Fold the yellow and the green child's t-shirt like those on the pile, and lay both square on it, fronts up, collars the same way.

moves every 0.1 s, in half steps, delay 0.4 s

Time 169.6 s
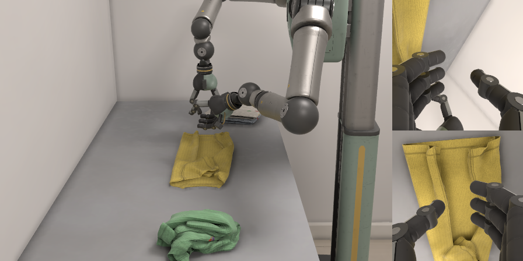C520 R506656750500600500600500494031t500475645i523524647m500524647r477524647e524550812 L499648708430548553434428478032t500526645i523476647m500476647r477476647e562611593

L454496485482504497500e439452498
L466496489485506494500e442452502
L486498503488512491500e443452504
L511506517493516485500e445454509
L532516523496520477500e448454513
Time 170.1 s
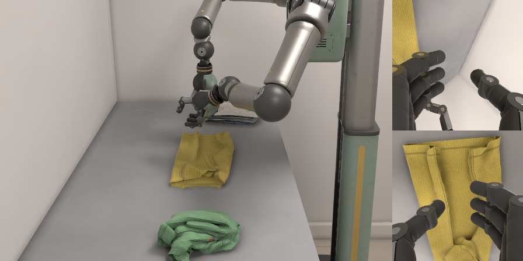C520 R506657750500600500600500494031t500475645i523524647m500524647r477524647e524550812 L487648709436557552431428495032t500526645i523476647m500476647r477476647e545600593

L545524512495520473500e452452514
L546528496490516469500e453450512
L544528480485512467500e456450514
L539526465482508468500e463450514
L533524451478502468500e465448513
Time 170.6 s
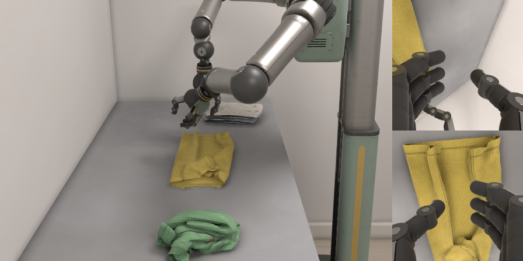C520 R506656750500600500600500494031t500475645i523524647m500524647r477524647e524550812 L488651711452569554422438510032t500526645i523476647m500476647r477476647e531587595

L529520440475496469500e468448512
L521512431474492473500e473448509
L516506427473490475500e477452511
L514502428472488479500e479458511
L512496428473486481500e482460513
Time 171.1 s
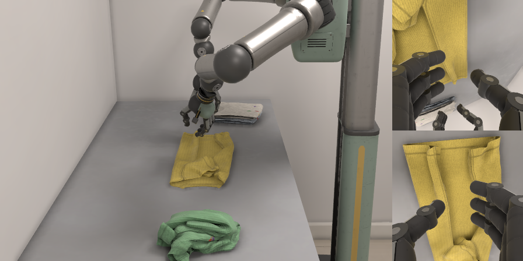C520 R506656750500600500600500494031t500475645i523524647m500524647r477524647e524550812 L498659701478587544409465523032t500526645i523476647m500476647r477476647e522573598

L508492433474486484500e486466510
L506490438477486487500e488468508
L505490446480488490500e490474509
L504488455482488491500e490476509
L503488463485490494500e493482508
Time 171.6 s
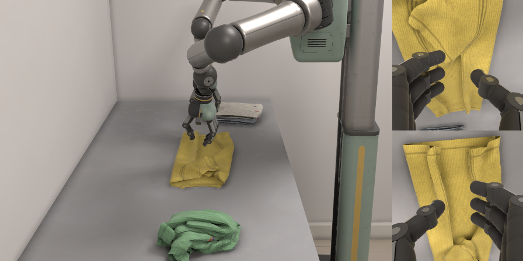C520 R506656750500600500600500494031t500475645i523524647m500524647r477524647e524550812 L502660680493598519402489517032t500526645i523476647m500476647r477476647e518562599

L503490474489494496500e493484506
L504494484493496497500
L502496494
hold
hold
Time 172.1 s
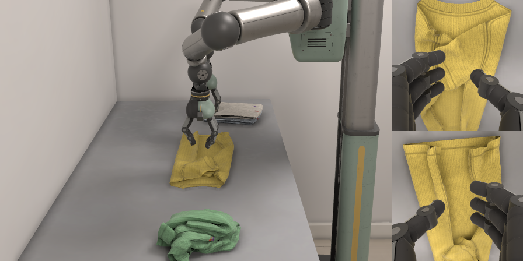C520 R506656750500600500600500494031t500475645i523524647m500524647r477524647e524550812 L502657667499600502400499507032t500526645i523476647m500476647r477476647e517555600

R502502501t500498500i500501500m500501500r500501500 L504502501t500501500i500499500m500499500r500499500
R502506501 L502504501
R502508501t500497500i500503500m500503500r500503500 L501506503t500503500i500497500m500497500r500497500
R502508501t500499500i500501500m500502500r500501500 L501508503t500501500i500499500m500499500r500499500
R500510500t500496500i500504500m500504500r500504500e496502492 L503510503t500504500i500496500m500496500r500496500
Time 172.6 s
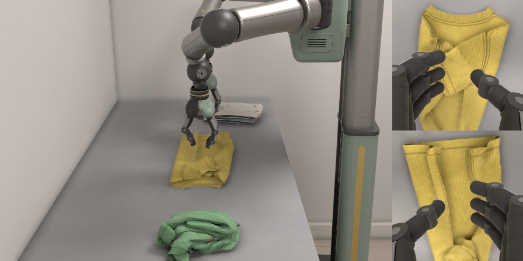C520 R506657750500600500600500494032t500475645i523524647m500524647r477524647e524550812 L502657665500600500400500506032t500526645i523476647m500476647r477476647e517555600

R501512498t500499500i500501500m500501500r500501500 L503512503t500501500i500499500m500499500r500499500
R501514498t500496500i500504500m500504500r500504500 L501514503t500504500i500496500m500496500r500496500
R502516501t500499500i500501500m500501500r500501500 L501514503t500501500i500499500m500499500r500499500
R500516500t500496500i500504500m500504500r500504500 L500514504t500504500i500496500m500496500r500496500
R501516498t500499500i500501500m500501500r500501500 L502514505t500501500i500499500m500499500r500499500
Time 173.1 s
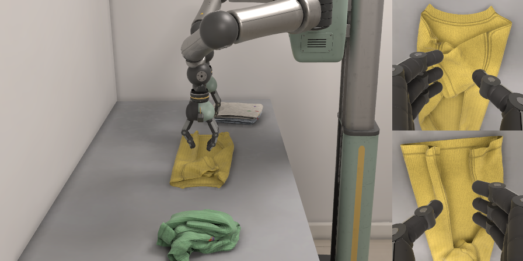C520 R506660750500600500600500494039t500471645i523527647m500527647r477527647e524551811 L502660666500600500400500506038t500529645i523473647m500473647r477472647e516557601

R503516499t500496500i500504500m500504500r500504500 L503516503t500504500i500496500m500496500r500497500
R502514501t500499500i500501500m500501500r500501500 L501516503t500501500i500499500m500499500r500499500
R500516500t500495500i500504500m500504500r500504500 L500514504t500504500i500496500m500496500r500496500
R501516498t500498500i500501500m500501500r500501500 L500514504t500501500i500499500m500499500r500499500
R503516499t500496500i500504500m500504500r500504500 L503516503t500504500i500496500m500496500r500496500
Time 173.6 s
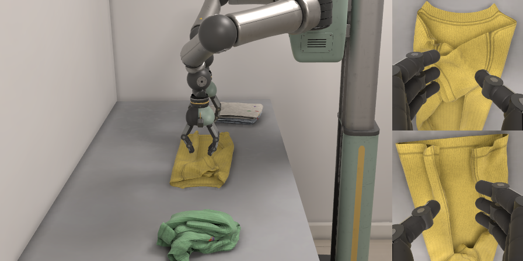C520 R505665749501600500600500494045t500468645i523530647m500531647r477530647e523555810 L502664666500600500400500506044t500532645i523470647m500470647r477470647e516559603

R500514500t500499500i500501500m500501500r500501500 L503514503t500501500i500499500m500499500r500499500
R500516500t500496500i500504500m500504500r500504500 L501514503500500500500t500504500i500496500m500496500r500496500
R503516499498500499500t500498500i500501500m500501500r500501500 L501514503t500501500i500499500m500499500r500499500
R503516499t500495500i500504500m500504500r500504500 L501514503t500505500i500496500m500496500r500496500
R500516500t500499500i500501500m500501500r500501500 L501516503t500502500i500499500m500499500r500499500
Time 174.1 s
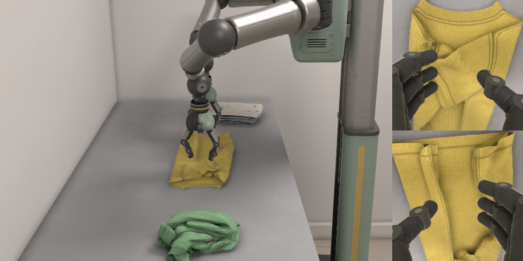C520 R505669749500600500600500494052t500465645i523534647m500534647r477534647e523558809 L502669667500600500400500506051t500535645i523466647m500466647r477466647e515562604

R500516500t500496500i500504500m500504500r500504500 L503516503t500505500i500496500m500496500r500496500
R503516499t500499500i500502500m500501500r500502500 L502514505t500501500i500499500m500499500r500499500
R503514499t500495500i500505500m500505500r500505500 L500514504t500504500i500496500m500496500r500496500
R500514500t500498500i500501500m500501500r500501500 L501516503t500502500i500499500m500499500r500499500
R500516500t500496500i500504500m500504500r500504500 L503514503t500505500i500496500m500496500r500496500
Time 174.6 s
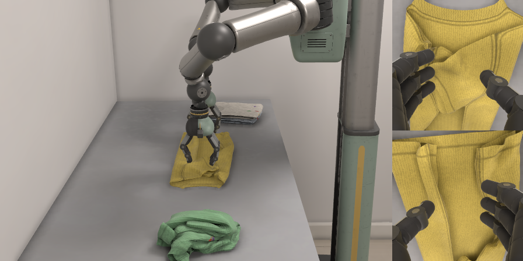C520 R505674749501600500600499494058t500461645i523537647m500537647r477537647e523561808 L502674668500600500400500506058t500538645i523463647m500463647r477463647e514565605

R501516498t500498500i500501500m500501500r500501500 L501514503500500500500t500502500i500499500m500499500r500499500
R501514498t500495500i500505500m500505500r500505500 L501514503t500504500i500495500m500496500r500496500
R500514500t500498500i500501500m500502500r500501500 L501512503t500502500i500498500m500498500r500498500
R502512501t500496500i500504500m500504500r500504500 L502510505t500505500i500495500m500495500r500495500
R503510499t500498500i500502500m500502500r500502500 L503508503t500502500i500499500m500498500r500498500
